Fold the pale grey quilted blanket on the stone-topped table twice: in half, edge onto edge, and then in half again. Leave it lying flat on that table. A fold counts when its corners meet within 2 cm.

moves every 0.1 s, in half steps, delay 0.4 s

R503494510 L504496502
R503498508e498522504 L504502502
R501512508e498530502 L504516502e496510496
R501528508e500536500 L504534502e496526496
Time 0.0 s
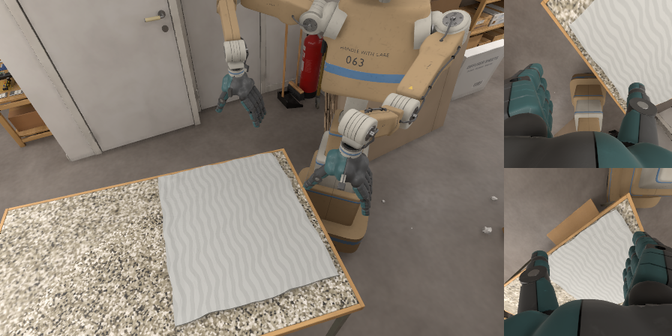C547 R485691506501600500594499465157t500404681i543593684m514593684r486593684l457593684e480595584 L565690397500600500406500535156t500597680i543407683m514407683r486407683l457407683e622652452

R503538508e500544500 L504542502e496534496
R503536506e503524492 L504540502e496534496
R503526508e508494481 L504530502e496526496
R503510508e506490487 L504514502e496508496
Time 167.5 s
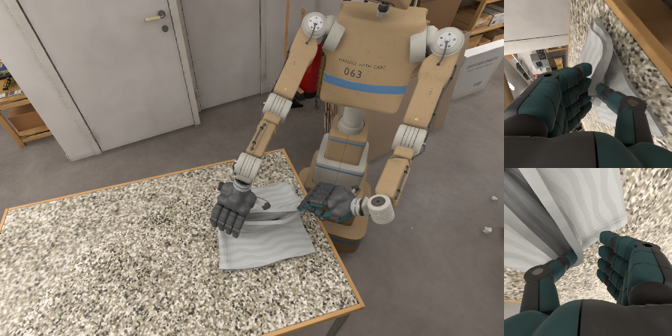C547 R476737399471594482465472410041t500465681i543532684m514532684r486532684l457532684e523673490 L549731417424546546534588467001t500524679i543497683m514497683r486497683l457497683e644688457

hold
hold
hold
Rt500501499
R505494507
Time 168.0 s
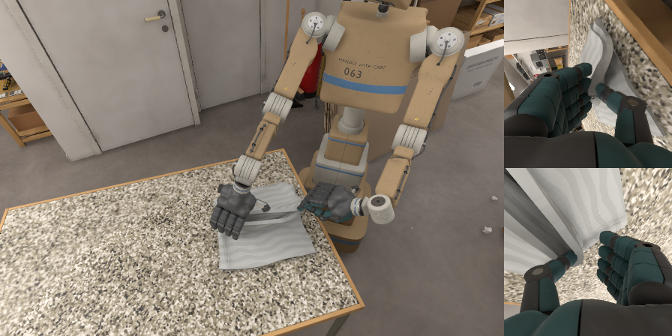C547 R476738398471594482466472410041t500465681i543532684m514532684r486532684l457532684e523673489 L549731417424546546534588467001t500524679i543497683m514497683r486497683l457497683e644688457

Rt500501499
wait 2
R504496502
R506502503
R508508503
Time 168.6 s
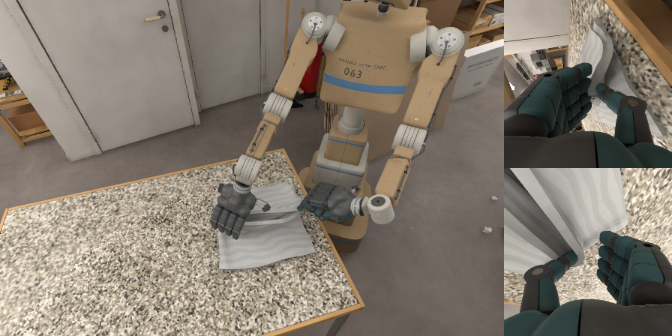C547 R476738398471594482466472410040t500466680i543532684m514532684r486532684l457532684e523673490 L549731417424546546534588467001t500524679i543497683m514497683r486497683l457497683e644688457

R512514503
R512516503
R512514503t500499501
R510512503
R508508503
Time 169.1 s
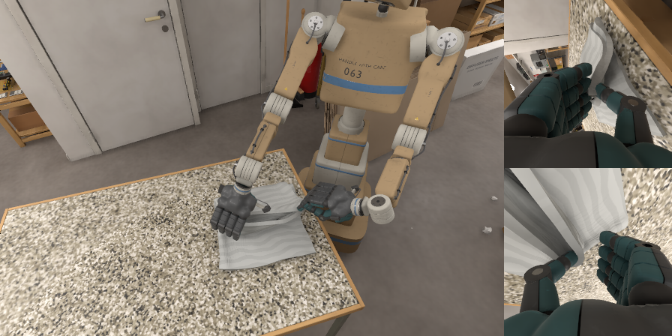C547 R476739398471594482465472410040t500466680i543532684m514532684r486532684l457532684e524673489 L549731417424546546534588467001t500524679i543497683m514497683r486497683l457497683e644688457

R506504503
hold
hold
hold
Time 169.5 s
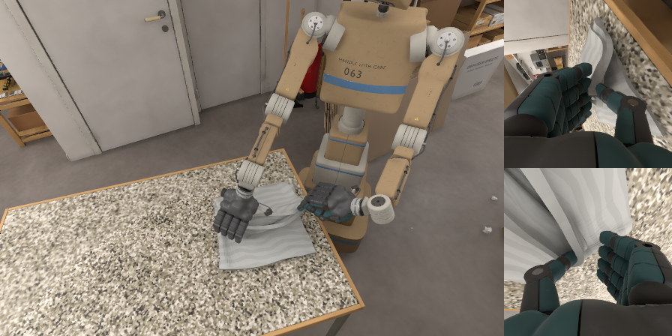C547 R478744398471594482465472410040t500466680i543532684m514532684r486532684l457532684e525673488 L549731417424546546534588467001t500524679i543497683m514497683r486497683l457497683e644688457

hold
R506498503
R506504499
R506506497
R508504497
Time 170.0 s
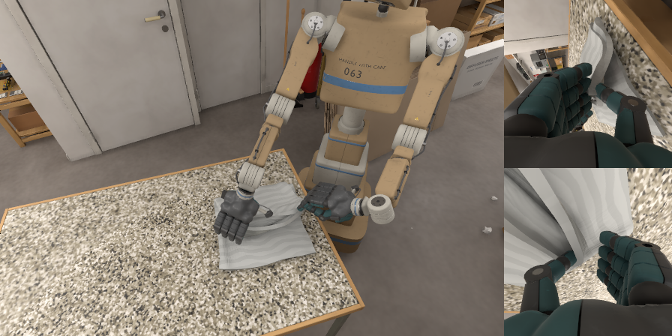C547 R478745397471594482466472410041t500465681i543532684m514532684r486532684l457532684e526673488 L549731417424546546534588467001t500524679i543497683m514497683r486497683l457497683e644688457

R508502499500500500500
R508500505
R508454467489496505500e516402449
R509492513500500500500e513416457
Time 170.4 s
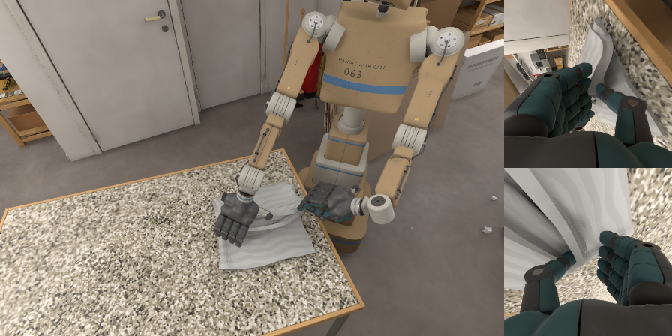C547 R478747395471594482465473410041t500465681i543532684m514532684r486532684l457532684e527668484 L549731417424546546534588467001t500524679i543497683m514497683r486497683l457497683e644688457

Rt500501500e506464485
hold
hold
hold
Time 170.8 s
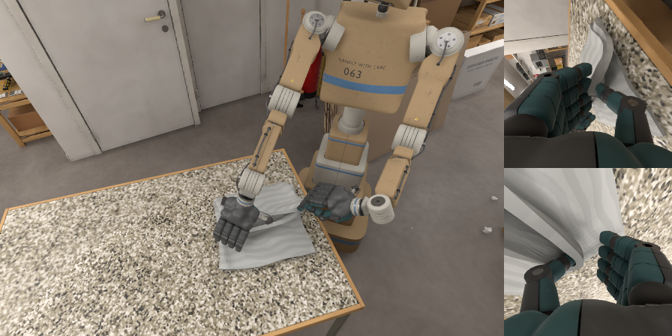C547 R478745390470593480466471411041t500465681i543532684m514532684r486532684l457532684e529651475 L549731417424546546533588467001t500524679i543497683m514497683r486497683l457497683e644688457

hold
hold
hold
hold
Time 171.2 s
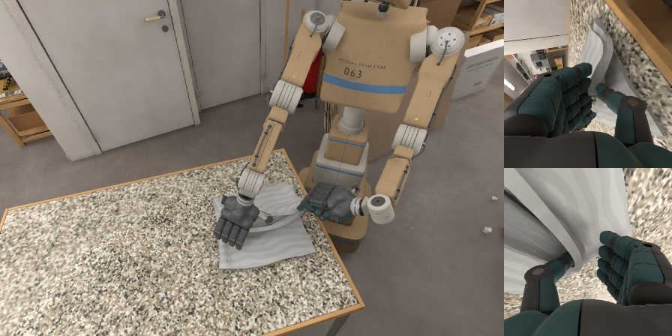C547 R478749394471594483465473410041t500466681i543532684m514532684r486532684l457532684e529651475 L549731417424546546534588467001t500524679i543497683m514497683r486497683l457497683e644688457

Rt500500499
hold
hold
hold
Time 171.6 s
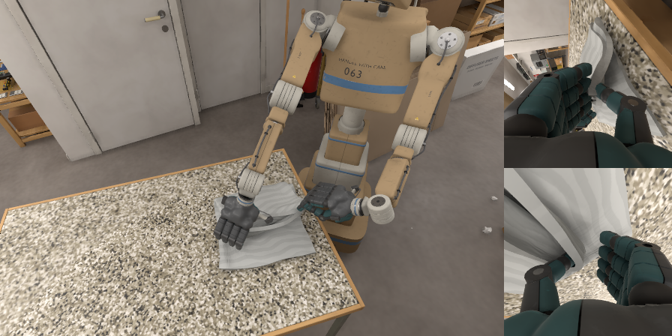C547 R478749394471594483465473410040t500466681i543532684m514532684r486532684l457532684e529651475 L549731417424546546534588467001t500524679i543497683m514497683r486497683l457497683e644688457

Rt500499500
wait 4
R509510531502500500500t500500501i500498500m500498500r500498500l500498500e489596545
R510492515494500503500t500504501i500494500m500494500r500494500l500494500e487630565
R510488515491500505500e494594554
R507486509491498505500t500505500i500494500m500494500r500494500l500494500e502534520
R507496511496498504500t500505500i500494500m500494500r500494500l500494500e503512508
R507494509496500504500t500506500i500494500m500494500r500494500l500494500e503508506
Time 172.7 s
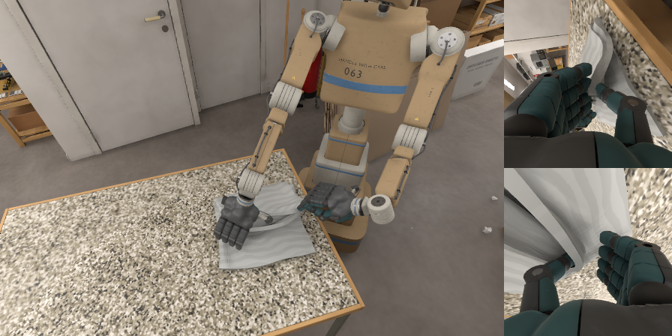C547 R478749394471594484465474410040t500466680i543532684m514532684r486532684l457532684e528658478 L549731417424546546534588467001t500524679i543497683m514497683r486497683l457497683e644688457

R505496509494500503500t500505500i500494500m500494500r500494500l500494500e503508506
R505498511494500503500t500505500i500494500m500494500r500494500l500494500
Rt500505500i500494500m500494500r500494500l500494500
R505496509t500505500i500494500m500494500r500494500l500494500
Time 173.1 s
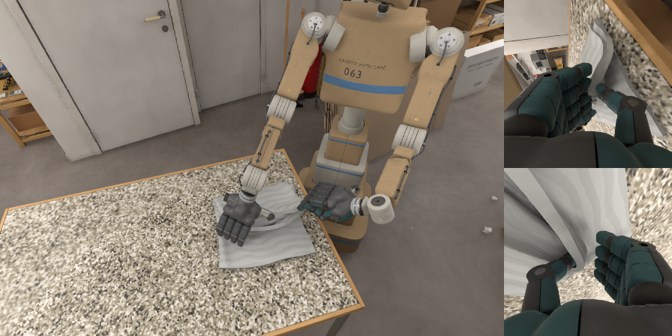C547 R479749396469592478467468411028t500470681i543524684m514524684r486524684l457524684e527676489 L549731417424546546534588467001t500524679i543497683m514497683r486497683l457497683e644689457

R505496507t500505500i500494500m500494500r500494500l500494500
R505498509t500505500i500494500m500494500r500494500l500494500
Rt500505500i500494500m500494500r500494500l500494500
R503496508t500505500i500494500m500494500r500494500l500494500
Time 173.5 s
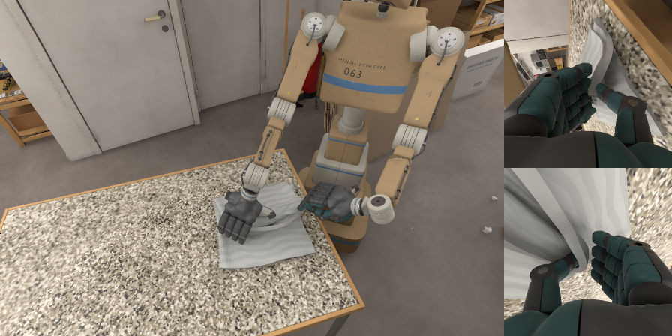C547 R480749397467591475467464413014t500476681i543516684m514516684r486516684l457516684e528681493 L549731417424546546534588467001t500524679i543497683m514497683r486497683l457497683e644688457

R503496506t500505500i500494500m500494500r500494500l500494500
Rt500506500i500495500m500495500r500495500l500495500
Rt500505498i500498499m500498499r500498499l500498499
Rt500510497i500495498m500495498r500495498l500495498
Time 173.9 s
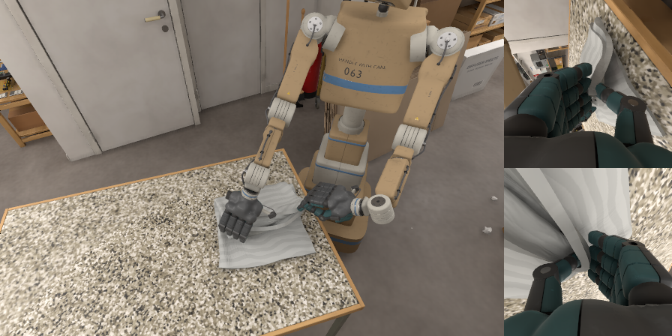C547 R480749398467591475467464413004t500480681i543510684m514510684r486510684l457510684e528682494 L549731417424546546534588467001t500524679i543497683m514497683r486497683l457497683e644688457

Rt500513495i500494497m500493497r500494497l500494497
Ri500493497r500493497
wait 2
R504494504
R504486504
R503476506
R499464506
R497456508
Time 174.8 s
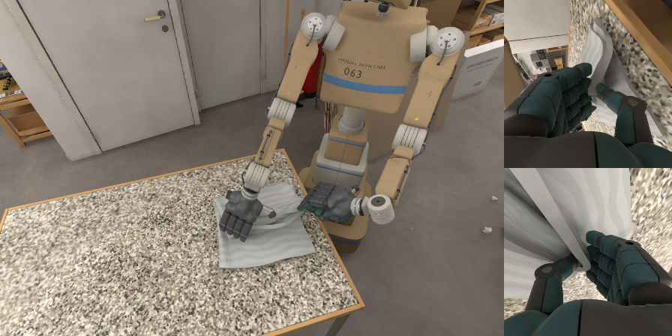C547 R480749398467591475467464413000t500481681i543507684m514507684r486507684l457507684e528682494 L549731417424546546534588467001t500524679i543497683m514497683r486497683l457497683e644688457

R497454510
R497456510
R499464508
R499470506
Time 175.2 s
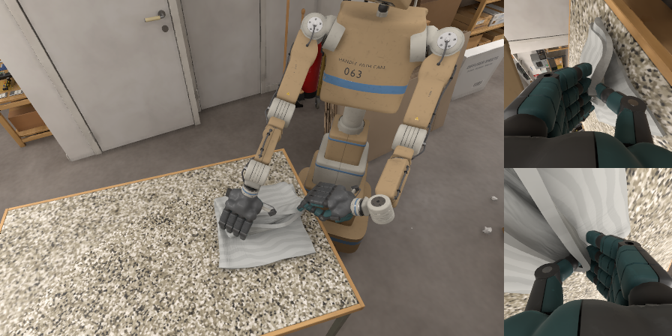C547 R480744399467591475467464413000t500481681i543507684m514507684r486507684l457507684e527683496 L549731417424546546534588467001t500524679i543497683m514497683r486497683l457497683e644688457

hold
hold
hold
R504494502
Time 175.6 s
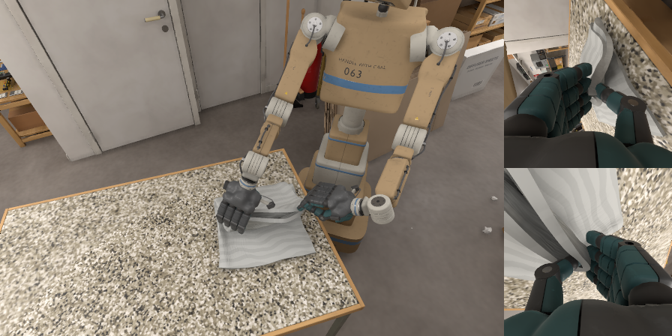C547 R479737400467591475467464413000t500481681i543507684m514507684r486507684l457507684e525683497 L549731417424546546534588467001t500524679i543497683m514497683r486497683l457497683e644688457

hold
hold
hold
hold
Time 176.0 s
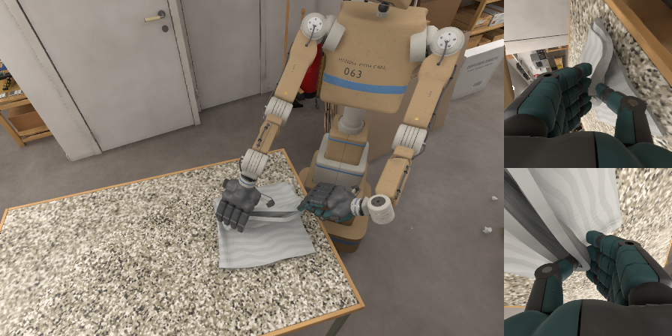C547 R478735400467591475467464413000t500481681i543507684m514507684r486507684l457507684e525683497 L549731417424546546534588467001t500524679i543497683m514497683r486497683l457497683e644688457

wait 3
R498480500500504500500 L500478502498502502500
R494462495500508500500 L496460500496504504500
R497442494498510500500 L498442496491504505500
R503430492498512500500 L503430492489506505500
R506412487498514498500 L508412487487508507500
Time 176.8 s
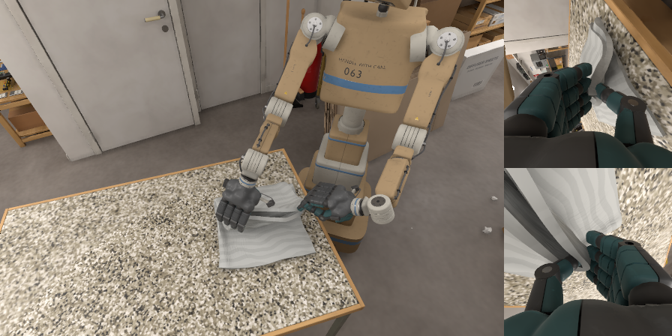C547 R478735400467591475467464413000t500481681i543507684m514507684r486507684l457507684e525682496 L549731417424546546534588467001t500524679i543497683m514497683r486497683l457497683e644688457

R508400481496516498500 L508400481483508508500
R508396479494518497500 L511398475481506508500
R509396477492516497500 L511398473479504508500
R509396475490514499500 L511398473477502507500
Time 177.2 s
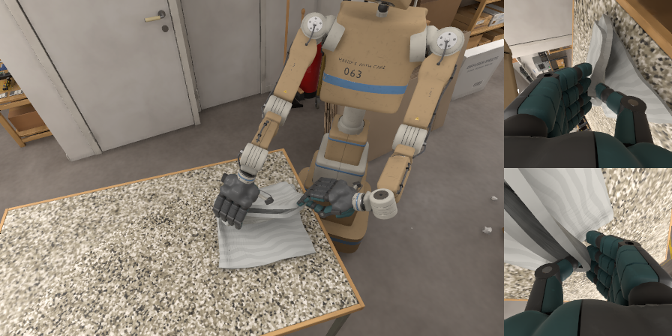C547 R477723398465591477459463416000t500481681i543507684m514507684r486507684l457507684e523676492 L548718415425547546529587459001t500524679i543497683m514497683r486497683l457497683e644686455

R511398475488514501500 L511400473475500507500
R511398473486514500500 L511400473475498507500
R511398473486514500500 L511400471475498507500
R511398475486512500500 L511400471473498509500
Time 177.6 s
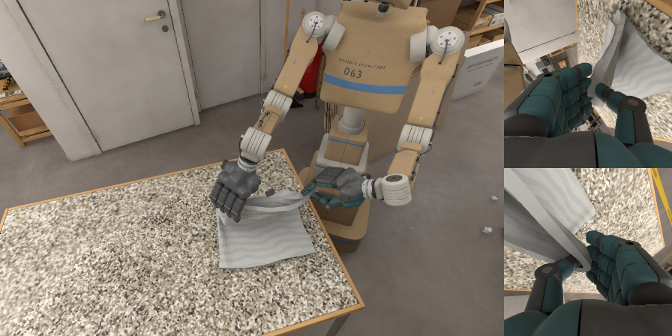C547 R478701392465591477449460424000t500481681i543507684m514507684r486507684l457507684e522664485 L550697409424550541523581445001t500524679i543497683m514497683r486497683l457497683e646682449

R509398475484510502500 L511400471471498509500
R509398477483510504500 L511400473471496509500
R510398479481510504500 L511398475471496509500
R510396481481510504500 L511398477471496509500
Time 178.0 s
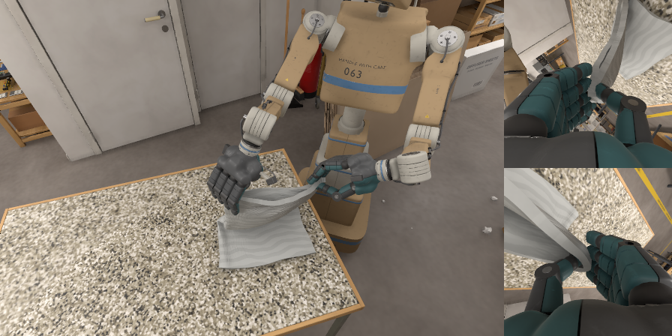C547 R480682387462588473442454433000t500481681i543507684m514507684r486507684l457507684e523656480 L552678403421553532521571433001t500524679i543497683m514497683r486497683l457497683e647677445

R510396481481508506500 L511398477471496509500
R510396483481508506500 L510398481469496509500
R510398485481508506500 L510398483469494511500
R509396489481506508500 L510398487469494511500
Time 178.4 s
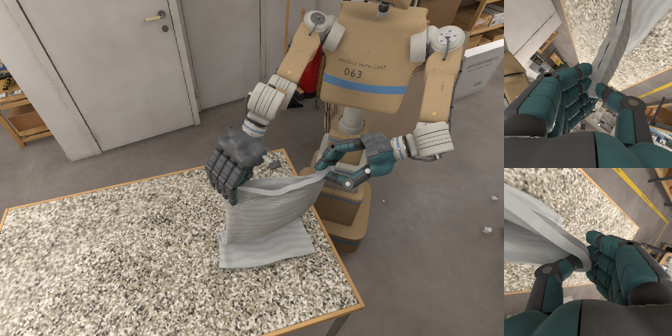C547 R481658380458583464438444445000t500481681i543507684m514507684r486507684l457507684e524642475 L554654395417553516518554418001t500524679i543497683m514497683r486497683l457497683e649666437

R509398493479506508500 L507398489471496509500
R507404495481506506500 L507404493473496509500
R506414499483506504500 L506414497475496509500
R506428501485504504500 L504430498479498508500
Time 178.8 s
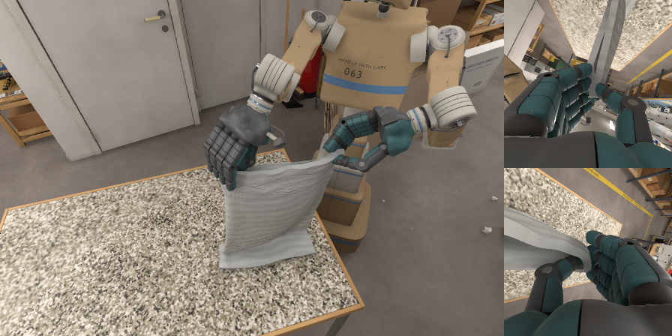C547 R483636375452576456437435457000t500481681i543507684m514507684r486507684l457507684e526632472 L555633390413550501519534408001t500524679i543497683m514497683r486497683l457497683e651657433

R506442503489502505500 L504442500485498506500
R504460504493502505500 L504460502489498507500
R504472504494502503500 L502472504
L502486504496500502500
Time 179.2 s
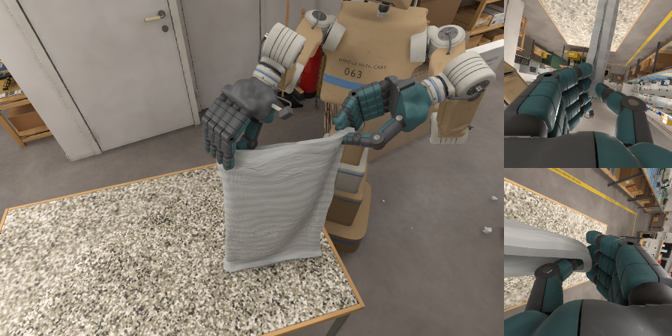C547 R484618374447568450438429468000t500481681i543507684m514507684r486507684l457507684e527625472 L556615388411544490520519404001t500524679i543497683m514497683r486497683l457497683e651650430

R502492504 L502492504498500502500
hold
hold
hold
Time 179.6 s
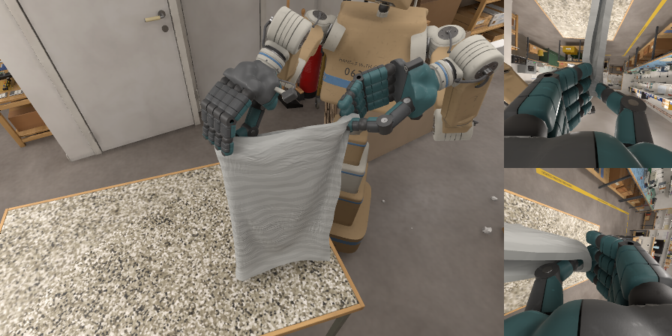C547 R484609373445563446439425474000t500482681i543507684m514507684r486507684l457507684e528621471 L556606387409540486520511403001t500524679i543497683m514497683r486497683l457497683e651646429

hold
hold
R501498506 L504496504
hold
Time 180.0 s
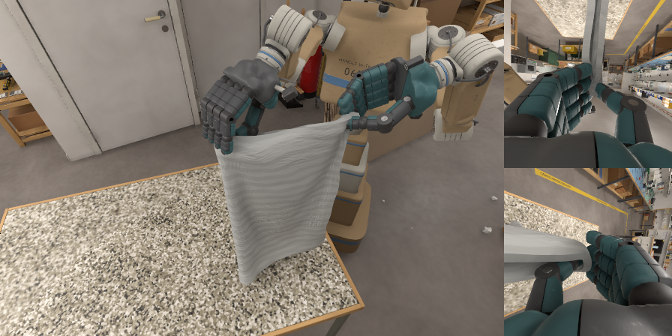C547 R484609373444563446439425474000t500482681i543507684m514507684r486507684l457507684e528621471 L556605387409540486520510403001t500524679i543497683m514497683r486497683l457497683e651647429

hold
R504496504
hold
hold
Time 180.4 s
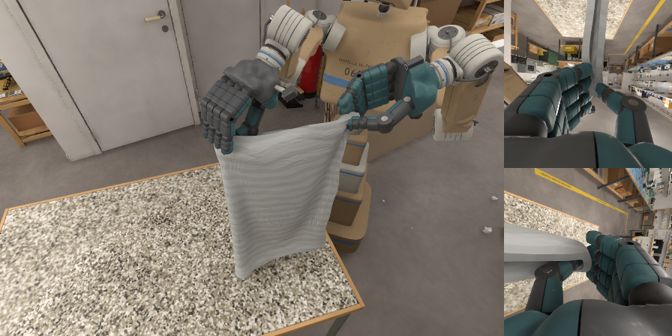C547 R484609373444563446439425474000t500482681i543507684m514507684r486507684l457507684e527622471 L556606387409540486520510403001t500524679i543497683m514497683r486497683l457497683e651647429

hold
hold
hold
hold
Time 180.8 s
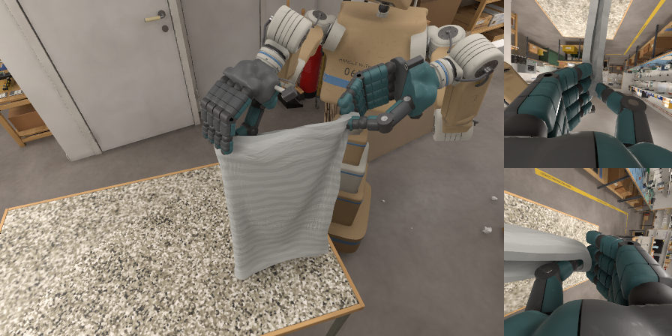C547 R484609373444563446439425474000t500482681i543507684m514507684r486507684l457507684e528622471 L556606387409540486520510403001t500524679i543497683m514497683r486497683l457497683e651647429

hold
hold
hold
hold
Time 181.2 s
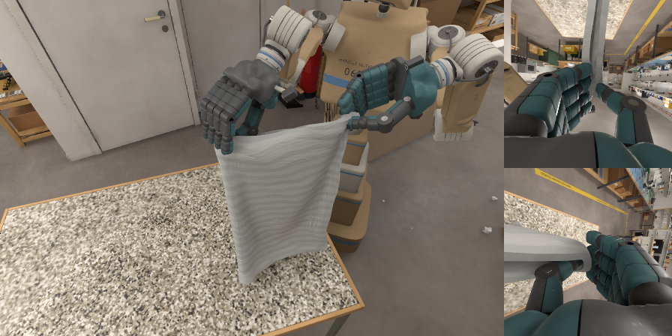C547 R484609373444563446439425474000t500482681i543507684m514507684r486507684l457507684e528622471 L556606387409540486520510403001t500524679i543497683m514497683r486497683l457497683e651647429

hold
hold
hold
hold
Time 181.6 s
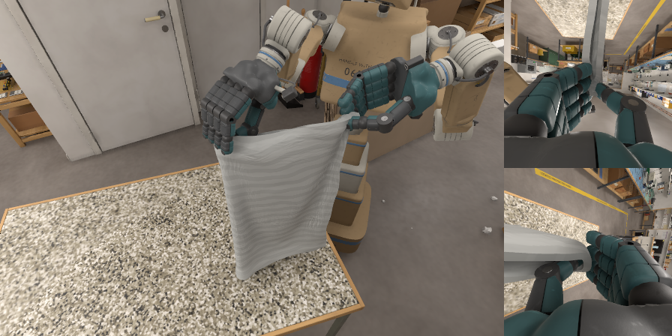C547 R484609373444563446439425474000t500482681i543507684m514507684r486507684l457507684e528622471 L556606387409540486520510403001t500524679i543497683m514497683r486497683l457497683e651647429

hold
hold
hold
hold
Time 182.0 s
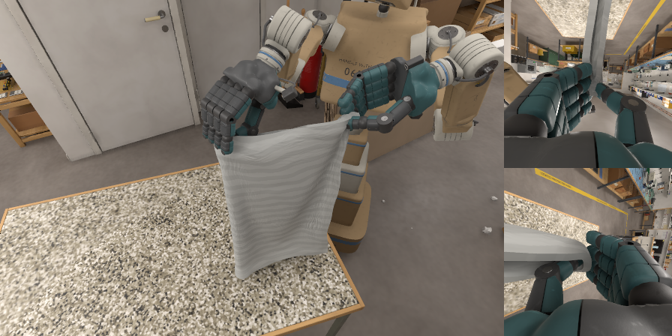C547 R484609373444563446439425474000t500482681i543507684m514507684r486507684l457507684e528622471 L556606387409540486520510403001t500524679i543497683m514497683r486497683l457497683e651647429

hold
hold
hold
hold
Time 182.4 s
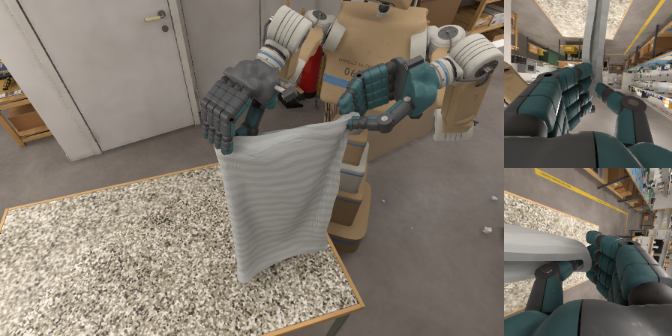C547 R484609373444563446439425474000t500482681i543507684m514507684r486507684l457507684e528622471 L556606387409540486520510403001t500524679i543497683m514497683r486497683l457497683e651647429

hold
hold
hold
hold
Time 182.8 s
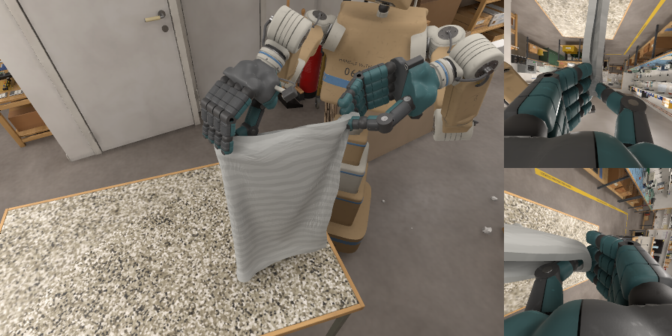C547 R484609373444563446439425474000t500482681i543507684m514507684r486507684l457507684e528622471 L556606387409540486520510403001t500524679i543497683m514497683r486497683l457497683e651647429

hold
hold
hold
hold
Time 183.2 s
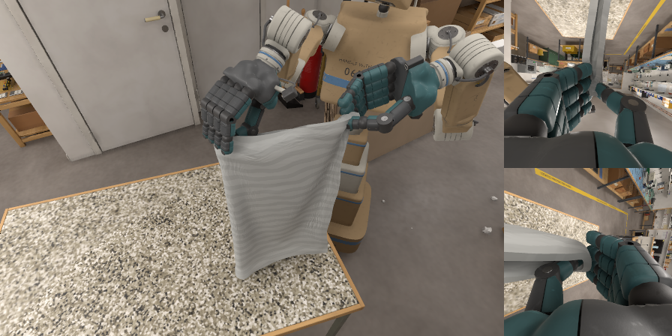C547 R484609373444563446439425474000t500482681i543507684m514507684r486507684l457507684e528622471 L556606387409540486520510403001t500524679i543497683m514497683r486497683l457497683e651647429

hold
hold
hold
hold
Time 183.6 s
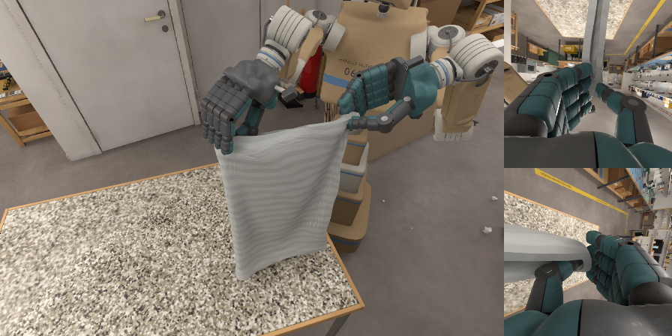C547 R484609373444563446439425474000t500482681i543507684m514507684r486507684l457507684e528622471 L556606387409540486520510403001t500524679i543497683m514497683r486497683l457497683e651647429

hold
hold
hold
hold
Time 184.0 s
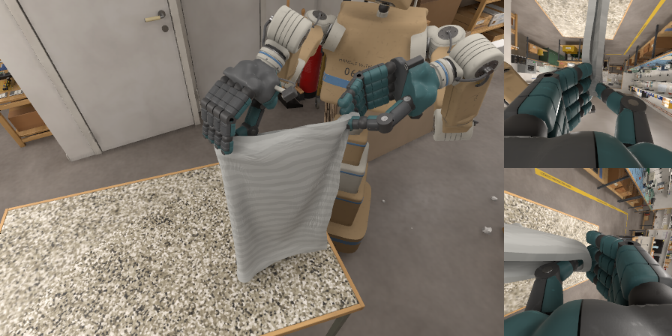C547 R484609373444563446439425474000t500482681i543507684m514507684r486507684l457507684e528622471 L556606387409540486520510403001t500524679i543497683m514497683r486497683l457497683e651647429

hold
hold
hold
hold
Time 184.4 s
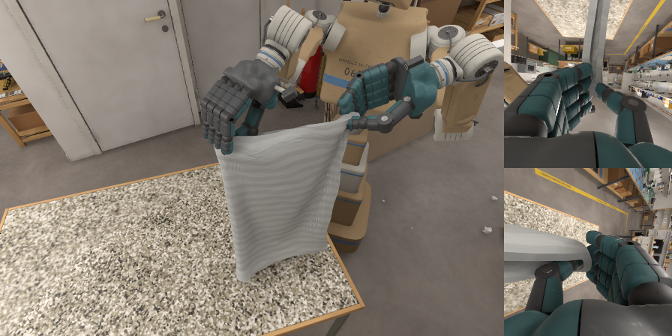C547 R484609373444563446439425474000t500482681i543507684m514507684r486507684l457507684e528622471 L556606387409540486520510403001t500524679i543497683m514497683r486497683l457497683e651647429

R502496504
R498496504
R496496504
R494496503
